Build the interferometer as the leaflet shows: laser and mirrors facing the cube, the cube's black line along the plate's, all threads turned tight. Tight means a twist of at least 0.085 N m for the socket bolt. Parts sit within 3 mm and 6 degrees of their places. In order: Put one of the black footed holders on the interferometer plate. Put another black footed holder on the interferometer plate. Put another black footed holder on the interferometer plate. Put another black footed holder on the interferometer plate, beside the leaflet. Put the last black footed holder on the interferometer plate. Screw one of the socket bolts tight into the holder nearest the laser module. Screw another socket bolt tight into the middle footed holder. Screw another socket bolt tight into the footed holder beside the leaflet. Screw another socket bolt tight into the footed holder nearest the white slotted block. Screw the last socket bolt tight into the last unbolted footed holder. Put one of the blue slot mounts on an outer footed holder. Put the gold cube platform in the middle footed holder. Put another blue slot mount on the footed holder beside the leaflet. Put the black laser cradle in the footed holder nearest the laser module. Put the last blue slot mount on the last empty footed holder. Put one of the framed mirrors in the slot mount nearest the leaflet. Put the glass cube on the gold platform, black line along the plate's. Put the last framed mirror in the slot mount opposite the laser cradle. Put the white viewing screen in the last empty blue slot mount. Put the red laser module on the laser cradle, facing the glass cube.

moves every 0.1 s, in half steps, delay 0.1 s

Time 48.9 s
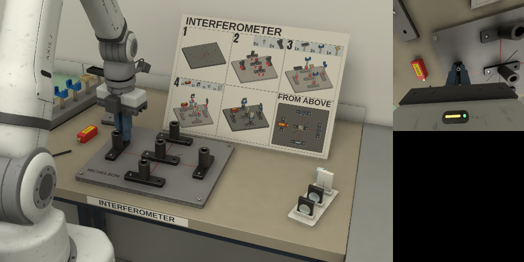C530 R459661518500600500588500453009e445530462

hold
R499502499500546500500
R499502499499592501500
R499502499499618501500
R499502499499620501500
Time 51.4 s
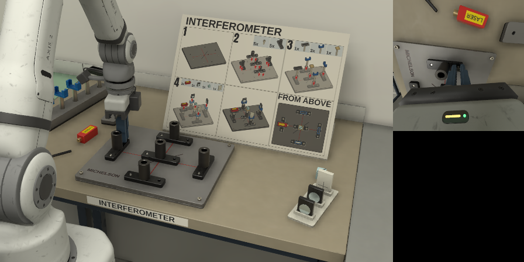C530 R459662518499600500522500598008e445531462

R501502499500620500500
R501502499500620500500
R501502499500620500500
R501502499500612500500
R501500499500574500500
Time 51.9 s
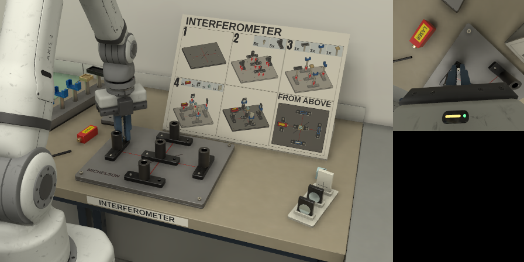C530 R459662518500600500595500530008e445531462

hold
hold
hold
R500500497499500501510
R500500497499500501505
hold
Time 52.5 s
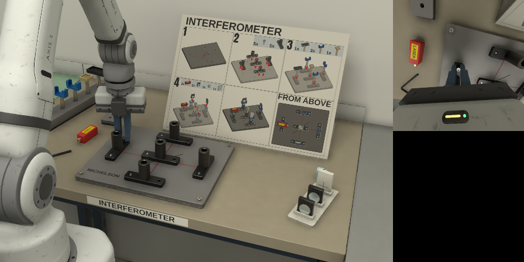C530 R459662518500600500600500498008e445531462

R500500500
R500494500500474500500
R500484500500428500500
R499480499501390499500
R499488499501376499500
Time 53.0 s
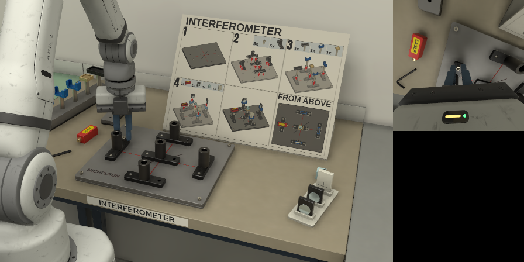C530 R459661517499600500598501519013e445530461

R500496500500374500500
R501500501500374500500
R500500500500374500500
R500500500500374500500
R500500500500374500500
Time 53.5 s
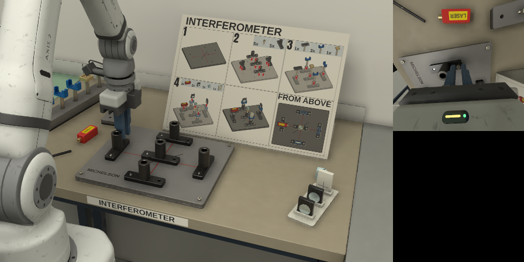C530 R459659517500600500529500596013e445529460

R500500500500374500500
R500500500500374500500
R500498500500374500500
R500500500501376499500
R500500500501376499500
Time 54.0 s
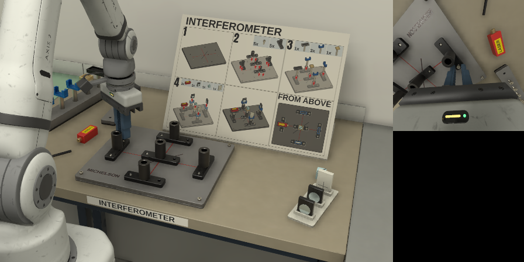C530 R459659517499600500429500570013e445529460

R500506500500374497500
R500516500499374499500
R500520500500396500500
R500512500500436500500
R501502499500472500487
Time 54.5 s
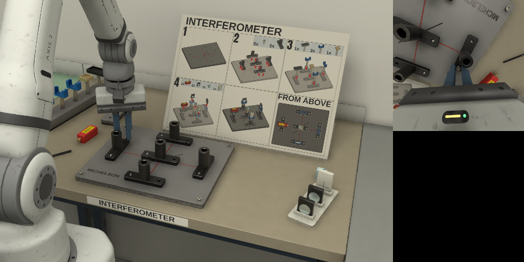C530 R459662518500600500404500474013e445530462

hold
R500500500
hold
hold
hold
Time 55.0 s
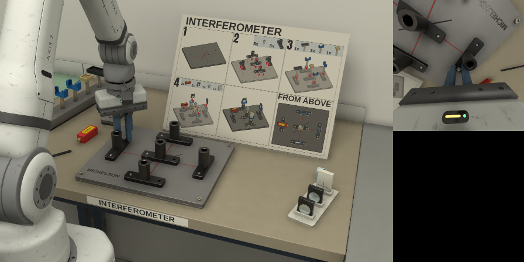C530 R459662517500600500408500462013e445531462

hold
hold
R500500500500526500500
R500500500500574500500
R500500500500612500500
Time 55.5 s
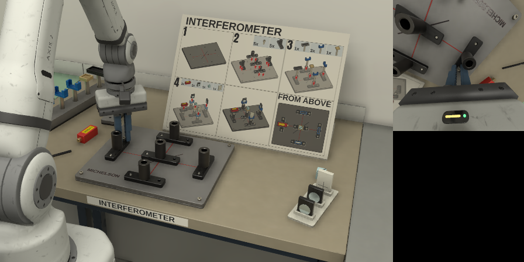C530 R459662517500600500404500473009e445531462

R500500500500626500500
R500500500500628500500
R500500500500628500500
R500500500500628500500
R500500500501628501500
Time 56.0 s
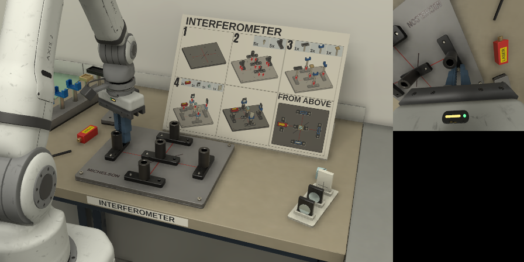C530 R459662517500600500431500573009e445531462

R499500499501628501500
R499500499500628500500
R499500499500628500500
R499500499500628500500
R499500499501628501500
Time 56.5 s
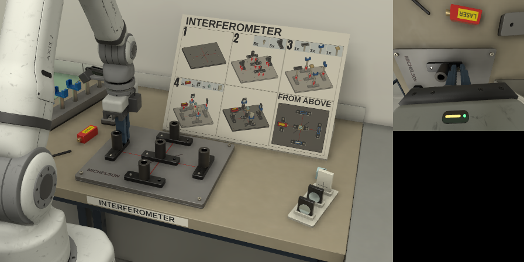C530 R459662517500600500535500594009e445531462

R499500499501628501500
R499500499500628503500
R499500499499628501500
R499500499499602501500
R499500499500554500500
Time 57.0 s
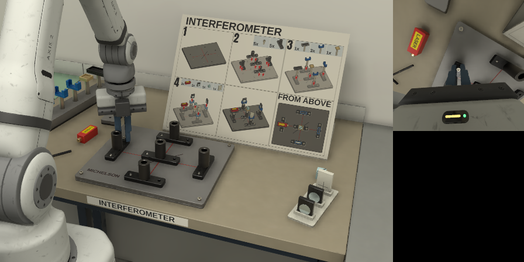C530 R459662517500600500599500511009e445531462

hold
R499500499500502500500
hold
hold
R499500499500500500510
R499500499500500500505
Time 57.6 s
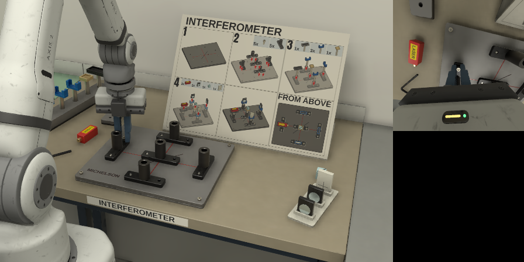C530 R459662517500600500600500497009e445531462

hold
hold
hold
hold
R500498500500490500500
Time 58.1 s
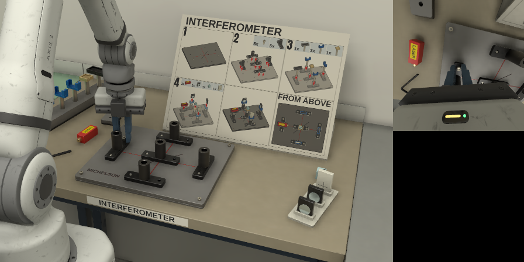C530 R459662517500600500600500497014e445531462

R500486500500450500500
R501476501500406500500
R501480501500380500500
R500492500500374500500
R500500500500374500500
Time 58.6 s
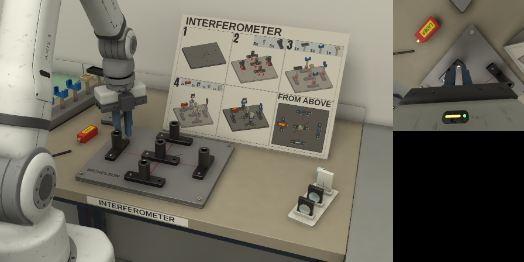C530 R459659517500600500582500558014e445529460

R500500500500374500500
R501500499500374500500
R500500500500374500500
R500500500501374499500
R500498500501374499500
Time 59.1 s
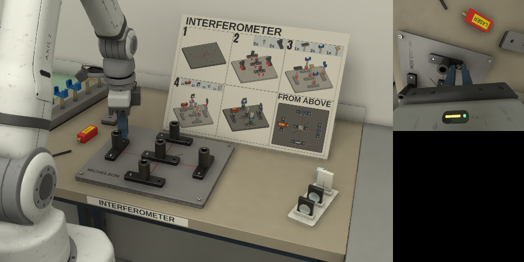C530 R459659517499600500486500599014e445529460

R500498500500372500500
R500500500499372499500
R500500500500374500500
R500500500500374500500
R501500499500374500500
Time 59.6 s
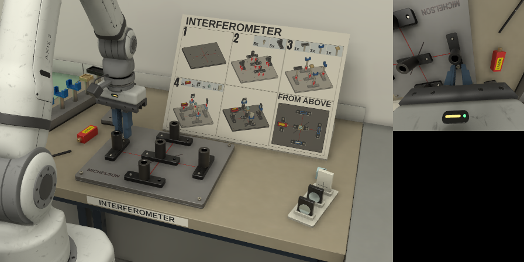C530 R459659517499600500405499533014e445529460

R500500500501374499500
R500500500501374499500
R500498500500374500500
R500500500499374499500
R500500500500374500500
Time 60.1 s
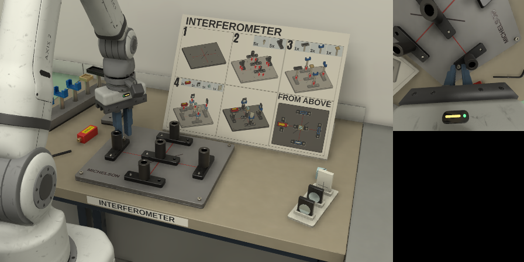C530 R459659517499600500428499431014e445529460

R500500500501372499500
R500500500500374500500
R500500500500374500500
R500502500500374500500
R500510500501374499500
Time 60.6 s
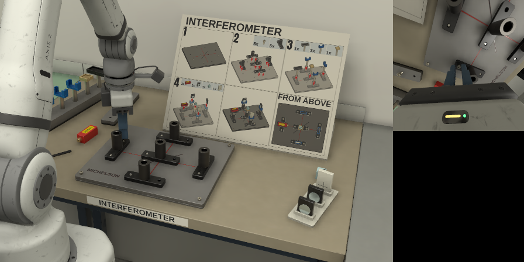C530 R459659518499600500529500404014e445529460

R499520499501380499500
R499518499500414500500
R500508500500456500486
R500500500500484500500
R500498500
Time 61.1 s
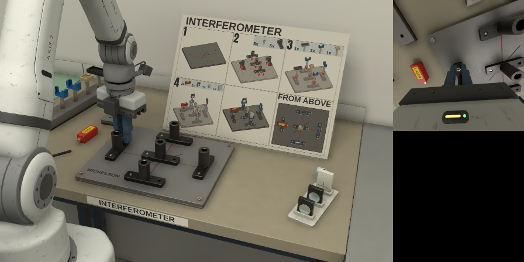C530 R459662517500600500585500448011e445531462

hold
R500498500500510500500
R500498500500550500500
R500500500500596500500
R500500500500622500500
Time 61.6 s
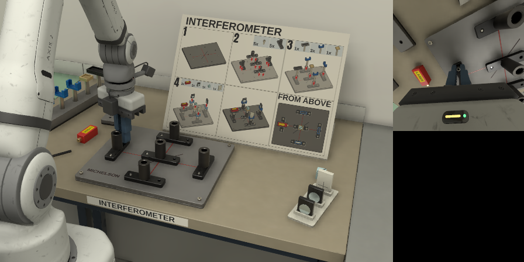C530 R459662517500600500573500432008e445531462

R500500500500626500500
R500498500500628500500
R500498500500628500500
R500498500500628500500
R500498500500628500500
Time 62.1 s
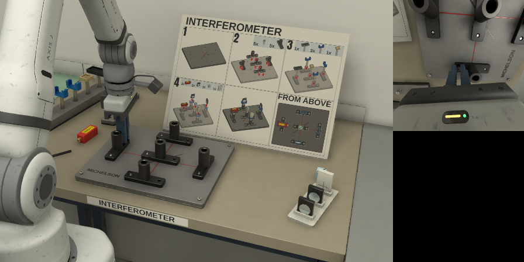C530 R459662517500600500472500404008e445531462

R500498500501628501500
R500498500501628501500
R500498500500628500500
R500498500500628500500
R500498500500628500500
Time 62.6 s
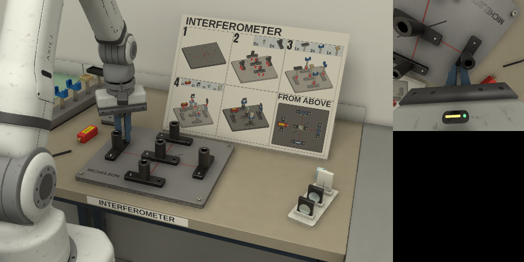C530 R459662518500600500402500483008e445531462

R500498500501628501500
R500498500501628501500
R500498500501628501500
R500498500499628501500
R500500500500628500500
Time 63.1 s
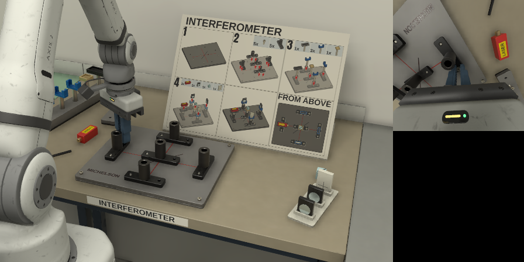C530 R459662518500600500441500580008e445531462

R500500500500628500500
R500500500500626500500
R499500499501628501500
R499500499500628500500
R499500499500628500500
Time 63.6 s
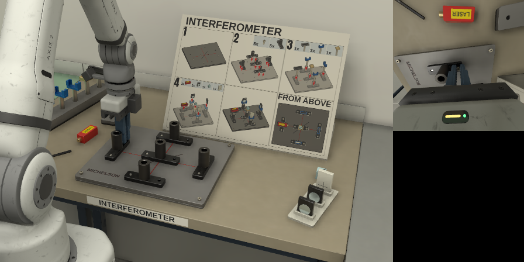C530 R459662517500600500545500589008e445531462

R499500499500628500500
R500500500500628500500
R500500500500620500500
R500500500500578500500
R500500500500534500500
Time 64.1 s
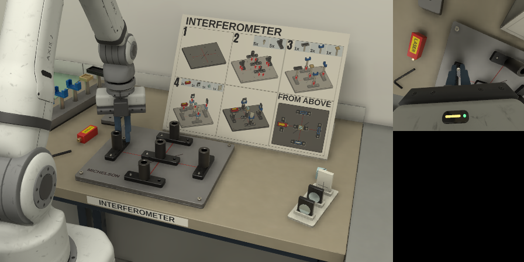C530 R459662517500600500600500504008e445531462

hold
hold
R500500500500498500510
R500500500500498500505
hold
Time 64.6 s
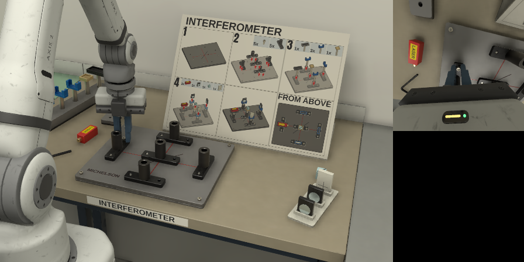C530 R459662517500600500600500497015e445531462

hold
hold
hold
R500498500500492500500
R500486500500452500500
R500476500500408500500
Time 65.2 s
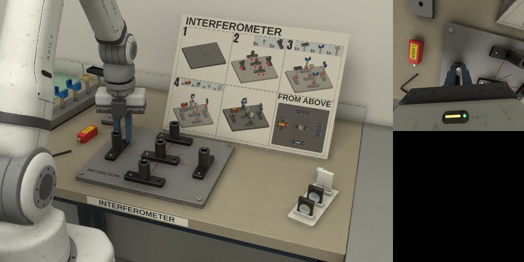C530 R459662517500600500600500499013e445531462

R500480500500380500500
R499492499500374500500
R500500500500372500500
R500500500500374500500
R500500500500374500500
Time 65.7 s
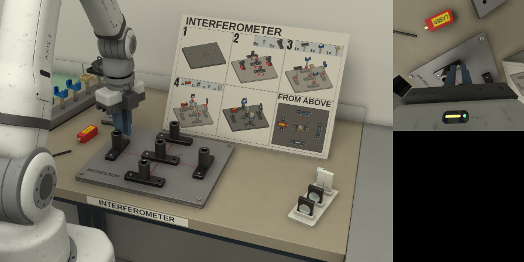C530 R459659517500600500559500581013e445529460

R500500500500374500500
R500500500500372500500
R500500500500372500500
R500498500500374500500
R500498500500374500500
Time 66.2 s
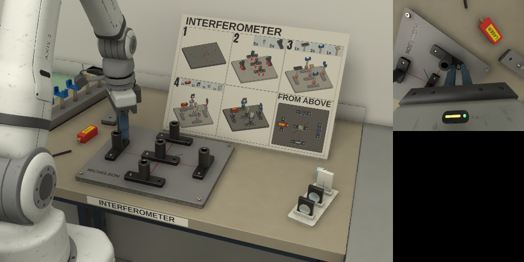C530 R459659517500600500454500589013e445529460

R501498499500374500500
R500500500500374500500
R500500500500374500500
R500500500500372500500
R500500500501372499500
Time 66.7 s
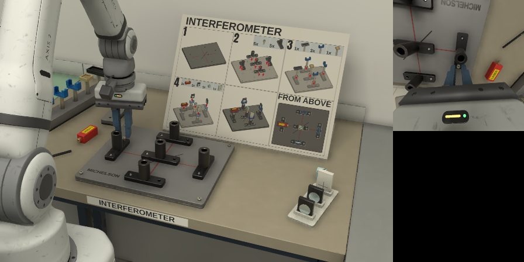C530 R459659518499600500400499500013e445529460

R500500500501374499500
R500500500500374500500
R500500500499374499500
R501500501500374500500
R500500500501372499500
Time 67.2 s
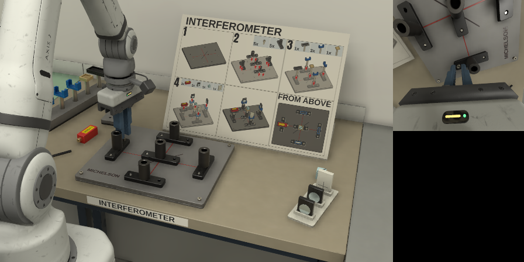C530 R459659518500600500455499411013e445529460

R500500500500372500500
R500502500500374500500
R500510500500374500500
R500520500501380499500
R499518499500416500500
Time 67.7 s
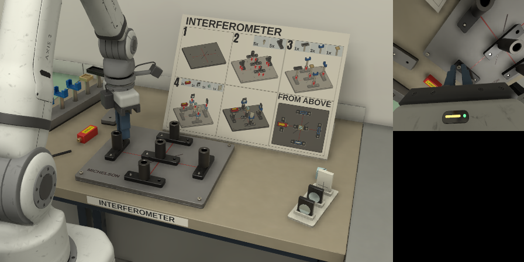C530 R459660518500600500559500419013e445530461

R499508499500456500487
R500500500500484500500
R500498500
hold
hold
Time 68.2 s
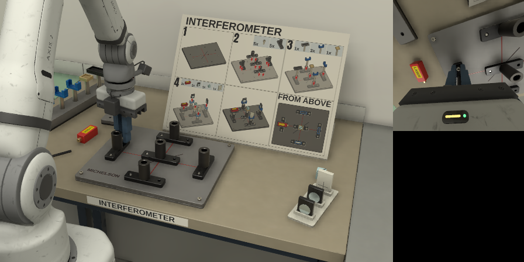C530 R459662517500600500586500450009e445531462

hold
R500500500500508500500
R500500500501550501500
R500500500501596501500
R500500500500622500500
R500500500500626500500
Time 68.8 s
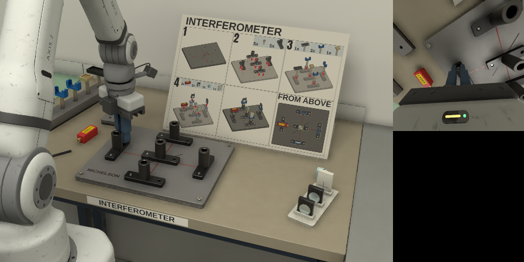C530 R459662517499600500566500425009e445531462

R500500500500628500500
R500500500500628500500
R500500500500628500500
R500500500500628500500
R500500500500628500500
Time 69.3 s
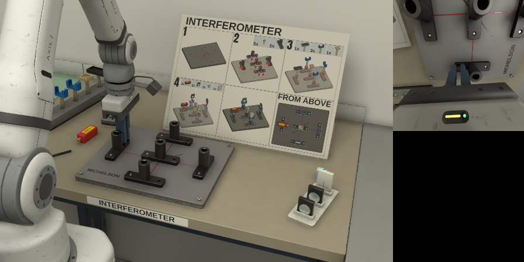C530 R459662517500600500462500407009e445531462

R500500500501628501500
R500500500501628501500
R500498500501628501500
R500500500499628501500
R500500500499628501500
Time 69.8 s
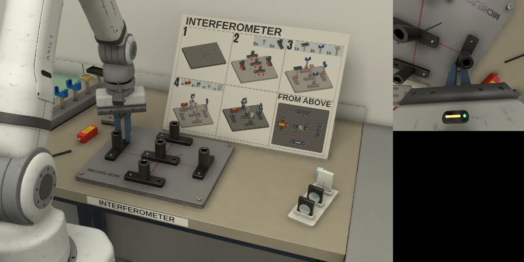C530 R459662517500600500400500493009e445531462

R500500500500628500500
R500500500501628501500
R500500500501628501500
R500500500500628500500
R500500500500628500500
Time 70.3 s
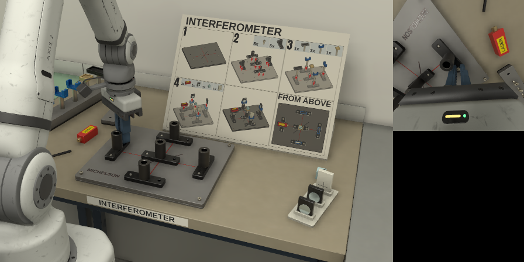C530 R459662517500600500449500586009e445531462

R500500500500628500500
R500500500500628500500
R500500500501628501500
R500500500501628501500
R500500500500628500500
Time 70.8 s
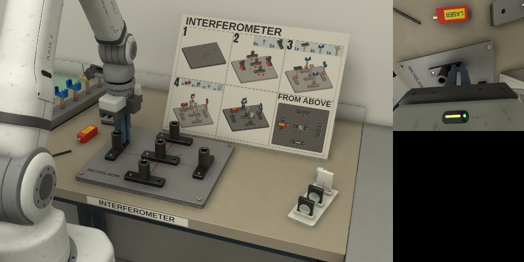C530 R459662517500600500555500584009e445531462

R500500500500630500500
R500500500500620500500
R500500500500580500500
hold
hold
